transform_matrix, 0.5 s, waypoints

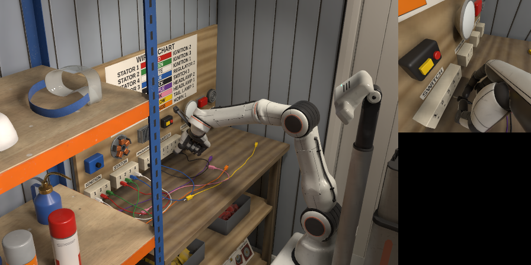R 738 -106 50, 52 22 -83, 10 -97 -20, 0, tips 27 53 154, 28 80 157, 9 64 89, -14 61 79, -31 59 72. Base. Camera -291 1284 1011, 50 -74 -45, -83 -56 1
matrix: 0.850 0.098 0.518 0.738 -0.023 -0.975 0.223 -0.106 0.527 -0.202 -0.826 0.050; gripper: 0.000; thumb: 0.027 0.053 0.154; index: 0.028 0.080 0.157; middle: 0.009 0.064 0.089; ring: -0.014 0.061 0.079; little: -0.031 0.059 0.072
base: 0.000 0.000 0.000

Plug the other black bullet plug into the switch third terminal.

matrix: 0.883 0.047 0.467 0.745 -0.056 -0.977 0.204 -0.107 0.466 -0.206 -0.860 0.049; thumb: 0.030 0.073 0.144; index: 0.030 0.061 0.145; middle: 0.009 0.064 0.090; little: -0.030 0.059 0.073
